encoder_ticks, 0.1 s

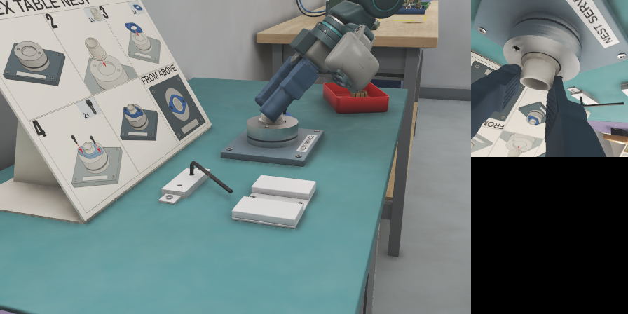R joints -8 50 123 -52 -38 8, 553 196 70, 40 55 -73, -81 59 -1, 34. Torso joints 315. Camera 19 829 297, 65 -67 -35, -72 -69 -2
1956,2619,3442,1459,1613,2136,34,315

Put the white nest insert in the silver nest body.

1956,2625,3440,1463,1611,2130,25,315
